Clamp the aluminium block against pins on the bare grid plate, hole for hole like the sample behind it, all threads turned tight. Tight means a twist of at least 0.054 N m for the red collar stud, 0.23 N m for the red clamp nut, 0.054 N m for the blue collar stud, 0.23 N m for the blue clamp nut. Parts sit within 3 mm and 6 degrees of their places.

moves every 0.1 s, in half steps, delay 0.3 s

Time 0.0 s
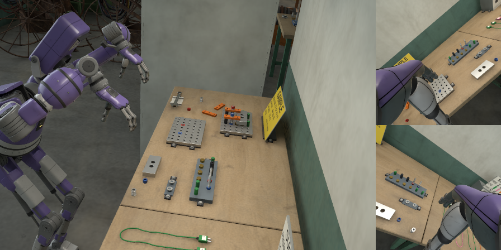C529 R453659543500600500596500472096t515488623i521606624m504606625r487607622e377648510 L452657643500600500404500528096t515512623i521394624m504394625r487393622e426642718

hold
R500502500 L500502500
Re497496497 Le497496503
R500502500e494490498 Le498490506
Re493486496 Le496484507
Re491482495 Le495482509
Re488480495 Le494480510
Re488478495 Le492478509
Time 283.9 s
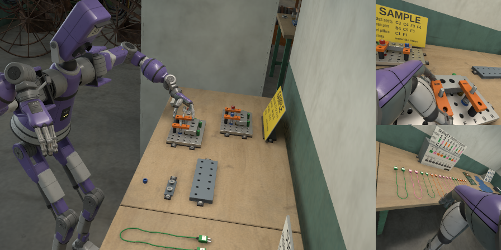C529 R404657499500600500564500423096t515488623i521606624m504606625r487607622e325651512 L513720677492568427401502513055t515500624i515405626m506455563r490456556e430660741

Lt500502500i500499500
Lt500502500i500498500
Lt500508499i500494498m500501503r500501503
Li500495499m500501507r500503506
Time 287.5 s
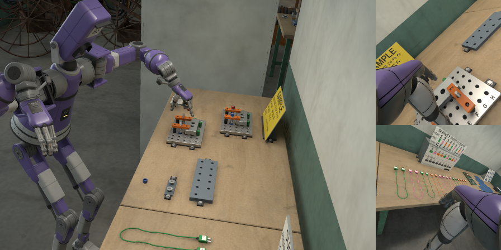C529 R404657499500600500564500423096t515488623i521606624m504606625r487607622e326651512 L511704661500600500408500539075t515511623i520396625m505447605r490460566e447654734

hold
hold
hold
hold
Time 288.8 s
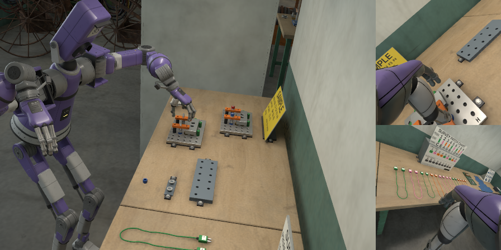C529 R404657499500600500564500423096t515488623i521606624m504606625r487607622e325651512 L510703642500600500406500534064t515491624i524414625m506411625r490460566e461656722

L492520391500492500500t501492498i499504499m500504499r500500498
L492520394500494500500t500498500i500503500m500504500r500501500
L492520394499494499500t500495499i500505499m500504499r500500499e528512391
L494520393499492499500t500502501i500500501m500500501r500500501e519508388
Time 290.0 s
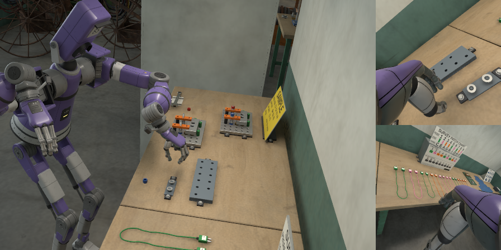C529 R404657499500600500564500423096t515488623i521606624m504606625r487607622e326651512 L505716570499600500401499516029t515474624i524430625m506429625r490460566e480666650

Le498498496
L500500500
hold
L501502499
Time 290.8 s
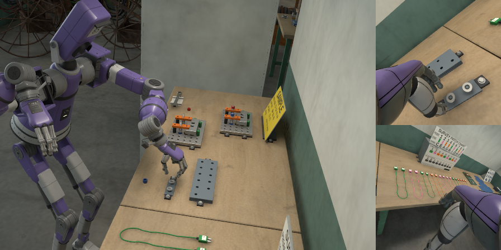C529 R404657499500600500564500423096t515488623i521606624m504606625r487607622e325651512 L505723559500600500401500514034t515477624i524429626m506428625r490460566e475669637

L500524494
L500518497
L500510500
hold
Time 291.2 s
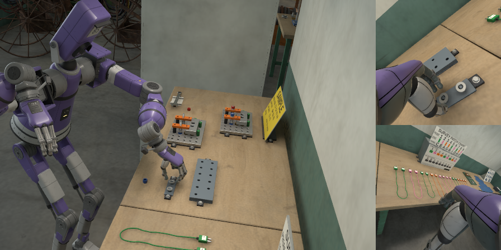C529 R404657499500600500564500423096t515488623i521606624m504606625r487607622e325651512 L504728556500600500401500514034t515477624i524429626m506428625r490460566e473672635

hold
Lt500497500i500503500m500502500
Lt500495500i500506500m500504500
Lm500505500
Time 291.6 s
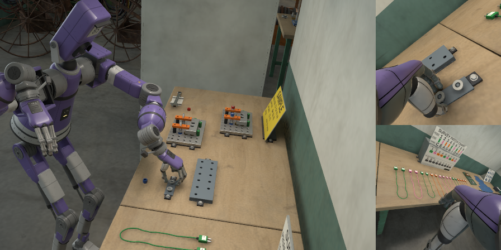C529 R404657499500600500564500423096t515488623i521606624m504606625r487607622e325651512 L504731556500600500401500514034t515477624i524429626m506428625r490460566e473673634

Lt500496500i500506500m500505500
Lt500496500i500506500m500505500
Lt500496500i500506500m500505500
Lt500501500i500502500m500505500
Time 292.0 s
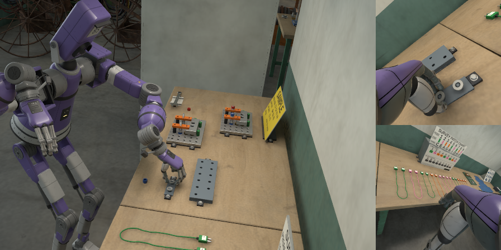C529 R404657499500600500564500423096t515488623i521606624m504606625r487607622e325651512 L504731556500600500401500514024t515473624i524434626m506433625r490460566e473673634

Lm500502500
Lt501493498i499504498m500501499r500500499
Lt501486497i499507498m500502499r500500497
L501496501t501487497
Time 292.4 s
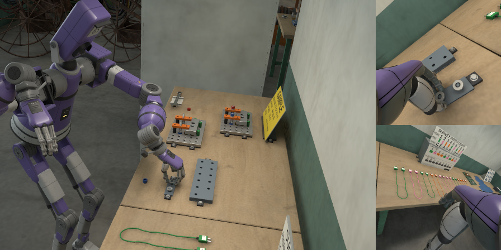C529 R404657499500600500564500423096t515488623i521606624m504606625r487607622e325651512 L504731556500600500401500514020t515473625i524438626m506438625r490460566e473673634

L500476506t501490498m500504499r500500497
L504454517499502501500t500495499m500502499r500500497
L504454549499514501500t500499500m500502499r500500497e534474565
L506464583500526500500t500499500i500502500r500500497e542476607
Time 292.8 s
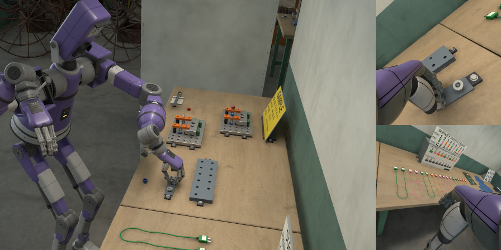C529 R404657499500600500564500423096t515488623i521606624m504606625r487607622e325651512 L504729556500600500401500514005t516462622i523444624m506440625r490460563e474672635

L507474603500534500500t499502502i501501501m501502501r500500505e535482630
L508480606500534500500t499501502i501501501e521484633
L505488582501526501500t499500501i501502501m500502501
Lt500496500i500504500m500504500
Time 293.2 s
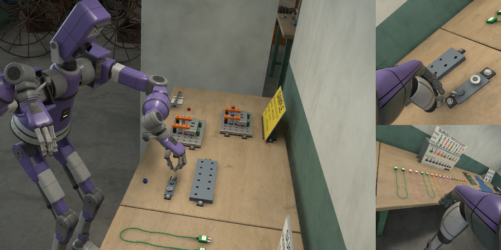C529 R404657499500600500564500423096t515488623i521606624m504606625r487607622e326651512 L506720572500600499405501530002t516461623i523446624m506442624r490460561e481667655

L500500506t500496500m500504500
Lt500496500m500504500
L500500500500500500500t500499500m500501500
Lt501493498i499504499m499503499r500500499
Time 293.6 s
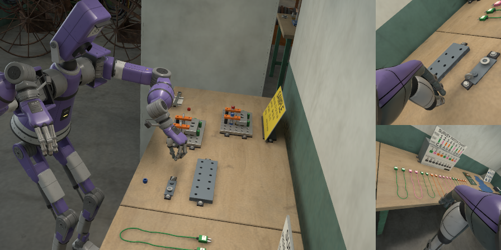C529 R404657499500600500564500423096t515488623i521606624m504606625r487607622e325651512 L506719582500600500409500541000t515460624i524449625m506445625r490460566e482666668

Lt502488495i498507497m499505497r500500497
Lt501489496i498506498
L500500500t501492497i499503499
Lt500504502i500490503m500507493
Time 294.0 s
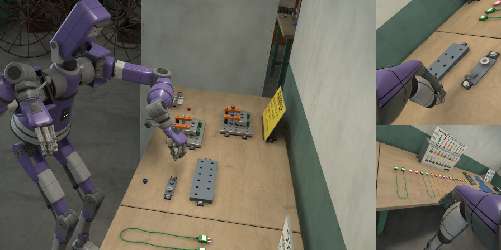C529 R404657499500600500564500423096t515488623i521606624m504606625r487607622e326651512 L506719582500600500409500541000t515458624i524450625m506448625r490460565e482666668

Lt500522504i499470504m499513477r500500501
Lt497546501i494453500m499510462r500500502
Lt498540499i492458496m500501461r500500503
Lt501531497m501497478
Lt502517496i496489496m501498492
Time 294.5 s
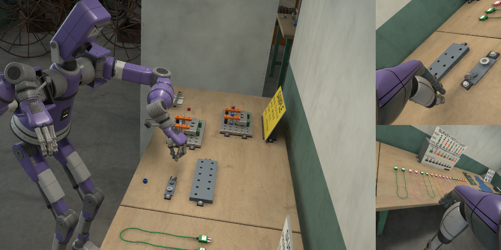C529 R404657499500600500564500423096t515488623i521606624m504606625r487607622e326651512 L506719582500600500409500541010t515470627i524430629m505459608r490460564e482666668

Lm501499496
Li499498499
hold
L501500499497498500500t500491502i500504501
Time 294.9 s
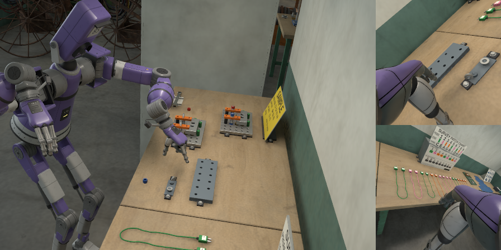C529 R404657499500600500564500423096t515488623i521606624m504606625r487607622e326651512 L506719582500600500409500541067t515509624i516397625m506458577r490460566e482666668

L500500494494488500500t500485502i500509501
L498500490489480501500t500483501i500510500
L499500486483474501500t500488500
L499502486482470502500t500490500i500502498
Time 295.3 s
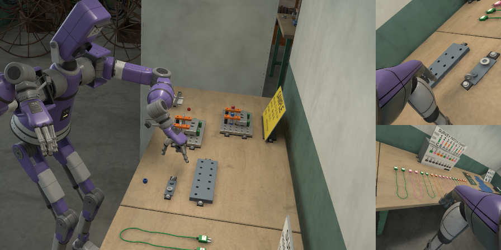C529 R404657499500600500564500423096t515488623i521606624m504606625r487607622e326651512 L506719582500600499408500540067t515510623i515400625m506457574r490460566e482666668

L499502486482470502500t500488500i500505499
L499500486482468502500t500488500i500511500
L498502485482468502500t500490500i500511500
L498502485482470500500t500493500i500511500e496512483
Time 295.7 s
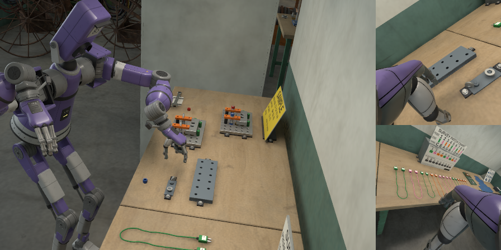C529 R404657499500600500564500423096t515488623i521606624m504606625r487607622e326651512 L506719578500599486402502519041t515490625i515411626m506457574r490460566e481670666

L498502485482468500500t500499500i500510500e496510480
L498502485482468502500t500498500i500505500
L499502486482470502500t500499500
L498502485482470502500t500493499i500506499m500500499r500500499
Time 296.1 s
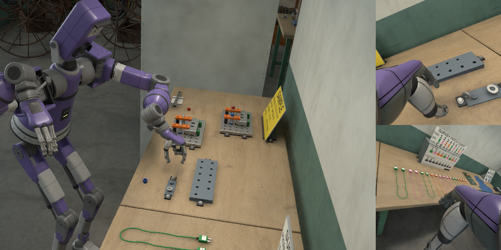C529 R404657499500600500564500423096t515488623i521606624m504606625r487607622e326651512 L506719575503597474400502498024t515479625i515423626m506457574r490460566e481673663

L498504485482470502500t500500499i500501500m500499500r500501500
L498504485483468501500t500501500i500501500r500501500
L498506487483468501500t500502500m500500501r500500501
L496506486480470501500r500499500
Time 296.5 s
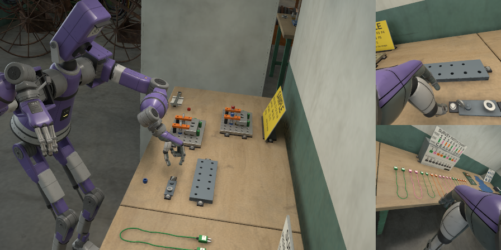C529 R404657499500600500564500423096t515488623i521606624m504606625r487607622e325651512 L506719571510591461404498471016t515475624i515431625m506457574r490460566e479678657

L496510483480470501500e489516474
L496512480483470501500e488514468
L497516476483470501500e484518464
L497520476482470502500
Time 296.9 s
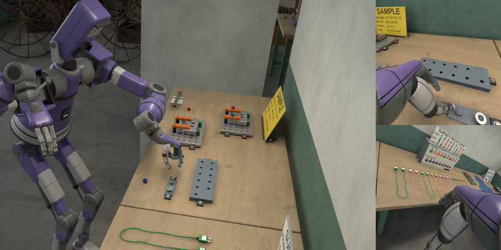C529 R404657499500600500564500423096t515488623i521606624m504606625r487607622e325651512 L505720568518586452412492452018t515476624i515430625m506457575r490460566e477682653

L498518482485476502500
L498514487492484500500
L500506494496490499500
hold
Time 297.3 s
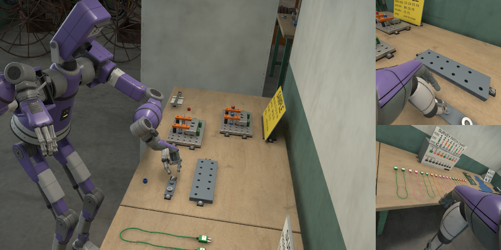C529 R404657499500600500564500423096t515488623i521606624m504606625r487607622e326651512 L505723562529579446426483435018t515476624i515430625m506457575r490460566e473685646

L500500500
hold
L500502500500502500500
L500510500499504501500
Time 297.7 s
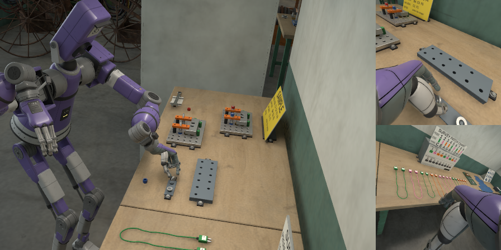C529 R404657499500600500564500423096t515488623i521606624m504606625r487607622e325651512 L505725561533577445432480430018t515476624i515430625m506457575r490460566e471687643

L500518500
L500522500500502500500
L500520500
L500516500
L500512500
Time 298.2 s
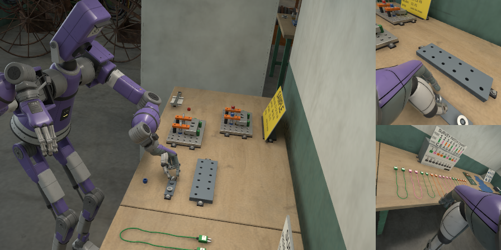C529 R404657499500600500564500423096t515488623i521606624m504606625r487607622e325651512 L505728561532577445430479431018t515476624i515430625m506457575r490459566e471689644

hold
hold
Li499501500
Lt500496500i500505500
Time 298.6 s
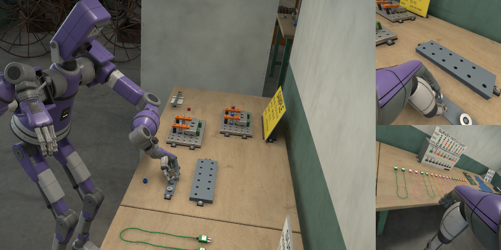C529 R404657499500600500564500423096t515488623i521606624m504606625r487607622e325651512 L505731561531577444430479432018t515476624i515430625m506457575r490459566e470690644

hold
Li500506500
Lt500497501i500506500
Lt500497501i500506500
Lt500501500i500502499
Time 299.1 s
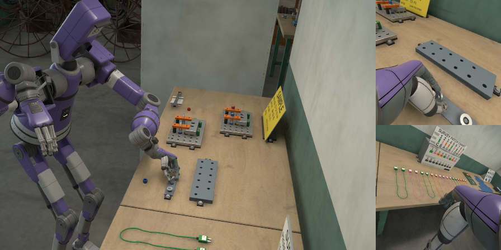C529 R404657499500600500564500423096t515488623i521606624m504606625r487607622e325651512 L505731561531577444430479432012t515473624i515434626m506457575r490459566e470690644

Lt501496498i501505498m500500499r500500499
Lt501492497i501508497m500500497r500500497
Lt500494499i500505499
Lt500496499i500504499m500500497r500500497
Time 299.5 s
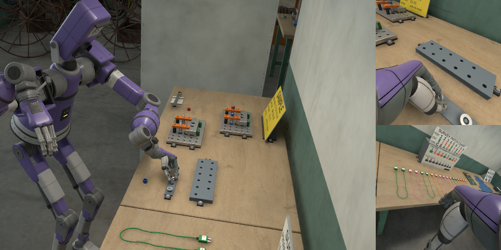C529 R404657499500600500564500423096t515488623i521606624m504606625r487607622e325651512 L505731561531577445430479432011t515473624i516437625m506457575r490459566e470690644

Lm500500497r500500497
Lm500500497r500499498
Lm500500497
L500490500501500501500
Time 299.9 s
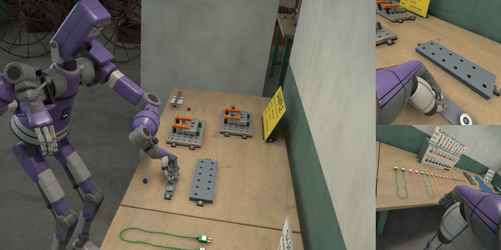C529 R404657499500600500564500423096t515488623i521606624m504606625r487607622e325651512 L505731561531577444430479432010t515472624i515437625m507456570r490459561e470690644

L500476500
L500460506504504501500e514476502
L502454515511508502500e519466509
L505456542520512504500e523468526
L508462572527516505500e527470551
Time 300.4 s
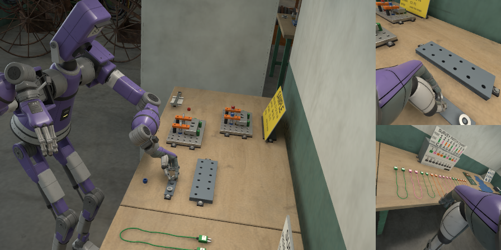C529 R404657499500600500564500423096t515488623i521606624m504606625r487607622e325651512 L505728561531577445430479432010t515472624i515437625m507456568r490459561e471689644

L509470589530518505500e528470565
L510468594530518505500t501495499i501506499r500500499e524466569
L508470596530518505500t501494499m500500499e518468570
L510468597532518507500t501493499i501507498m500499498r500500498e515466570
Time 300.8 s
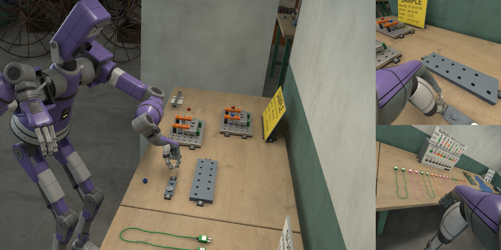C529 R404657499500600500564500423096t515488623i521606624m504606625r487607622e325651512 L506719570524585454425487436011t515472624i515437625m507456568r490459561e476682650

L510472594532518507500t501492499i501508498m500499498r500499498e511466569
L510474594532518507500t501492498m500499498r500499498e505466569
L508478593532518507500t501491498m500500497r500499498e503454569
L508482593530518505500r500499498e500448567
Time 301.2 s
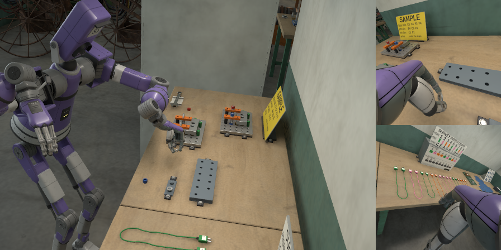C529 R404657499500600500564500423096t515488623i521606624m504606625r487607622e326651512 L508712595515596475416499446010t515472624i516438625m507456566r490458559e481673670

L509484589530518505500t501493498i501507498
L508486582532518507500t501496499i501505499
L506488575532518507500t501495499m500500502r500501501
L506492575532518507500t500496499i500504499m500500503r500501502
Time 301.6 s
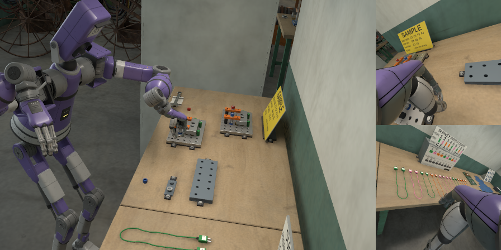C529 R404657499500600500564500423096t515488623i521606624m504606625r487607622e325651512 L509708614510599493410506458010t515472624i515438626m507455564r490457557e481665682

L507494573530518505500r500501503
L506496575530518505500m500500502e483480546
L506498575530516505500m500500502r500501502
L506498575530518505500t501496499
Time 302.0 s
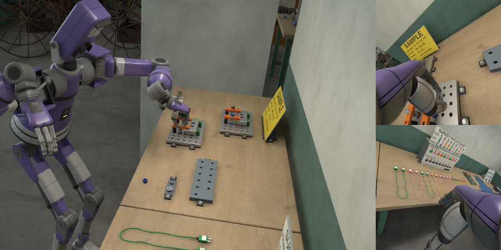C529 R404657499500600500564500423096t515488623i521606624m504606625r487607622e326651512 L511705634505598519404510475011t515472624i515437626m507456565r490458558e477660696

L507498576532518507500
L506500578533518505500
L504502576533518505500
L506502572530518505500
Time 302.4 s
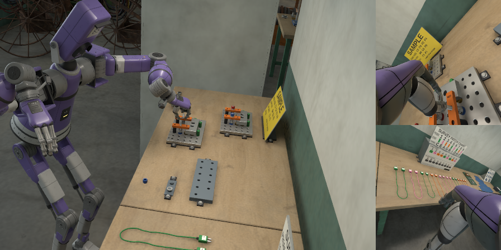C529 R404657499500600500564500423096t515488623i521606624m504606625r487607622e326651512 L512705650505593537401510489011t515472624i515437626m507456567r490459560e474658704

L504508562527516505500
L501518544521512503500
L501528525514510502500
L502534513511506502500
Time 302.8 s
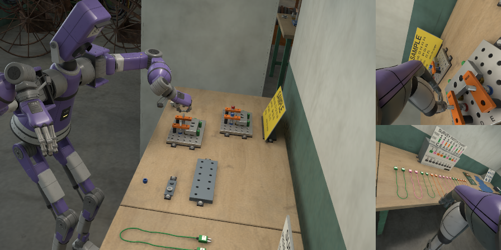C529 R404657499500600500564500423096t515488623i521606624m504606625r487607622e326651512 L514704667508581558400507505011t515472624i515437626m507456567r490459560e468657714

L502526504e504500496
L500512500501502501500
hold
hold
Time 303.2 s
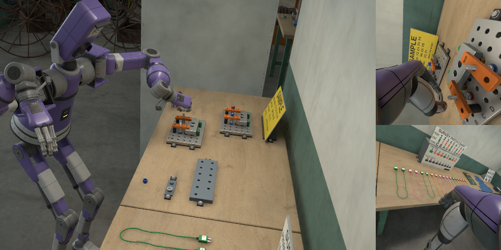C529 R404657499500600500564500423096t515488623i521606624m504606625r487607622e326651512 L514709674511573567401503513011t515472624i515437626m507456567r490459560e465659717

L499502501
L499504501
L499506501
L500508500
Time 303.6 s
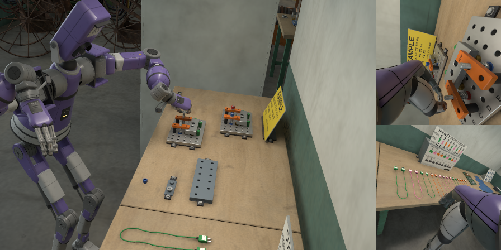C529 R404657499500600500564500423096t515488623i521606624m504606625r487607622e325651512 L514711675511573567401503514011t515472624i515437626m507456567r490459560e465658717

L500510500t499496499
L500510500
L500510500
L500512500
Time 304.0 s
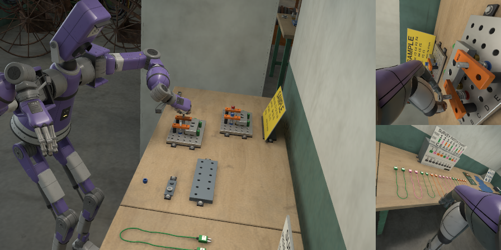C529 R404657499500600500564500423096t515488623i521606624m504606625r487607622e325651512 L514712675511573567401503514011t515472624i515437626m507456567r490459560e465659717

L500514500
L500510500
L500506500
hold
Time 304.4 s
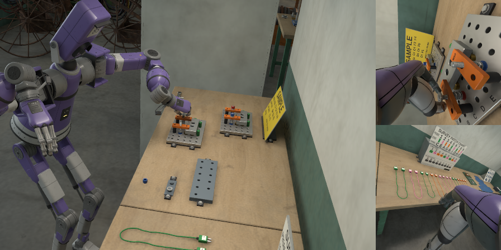C529 R404657499500600500564500423096t515488623i521606624m504606625r487607622e325651512 L514715675511573567401503514011t514473624i515437626m507456567r490459560e466659716

hold
hold
Lt500498500i500502500
Lt501500500i500501500
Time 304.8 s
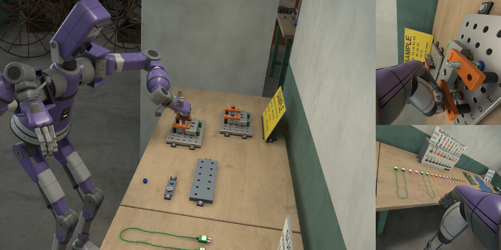C529 R404657499500600500564500423096t515488623i521606624m504606625r487607622e325651512 L514716675511573567401503514011t514473624i515437626m507456567r490459560e466660716

Lt500501500i500499500
Lt500502500i500498500
Lt500502500i500497500
Lt500503500i500497500
Lt501504500i500494500m500500502r500501502
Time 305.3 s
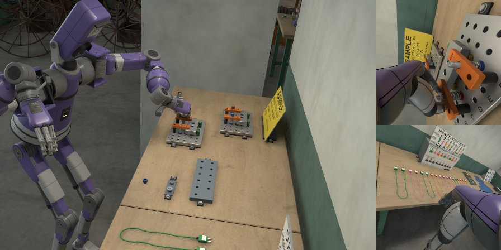C529 R404657499500600500564500423096t515488623i521606624m504606625r487607622e325651512 L514716675511573567401503514012t514474624i515437626m507456567r490459560e466660716

Lt501502500r500501504
Lt501500500m500500502r500501504
Lm499500502r500500503
L500490500i500500499m499500502r500500502
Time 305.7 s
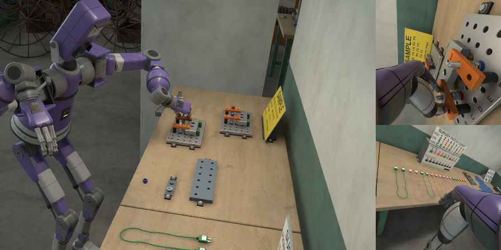C529 R404657499500600500564500423096t515488623i521606624m504606625r487607622e325651512 L514716675511573567401503514018t514477624i515433626m507456568r490459561e466660716

L500472500m500500502
L500452494494500500500m500500502
L499438483485500502500m500500502
L496448459480500504500
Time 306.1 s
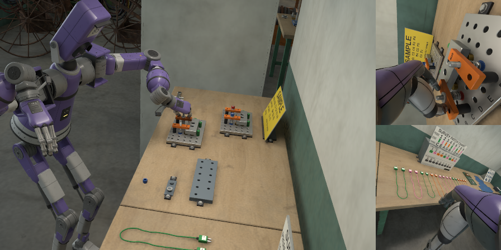C529 R404657499500600500564500423096t515488623i521606624m504606625r487607622e325651512 L514715675511573567401503514019t515477624i515429626m506456571r490460565e466660716

L494474425480500504500m500500501
L494494401482500502500m500501501e546492436
L494500396482500502500e545494431
L491500396482500502500
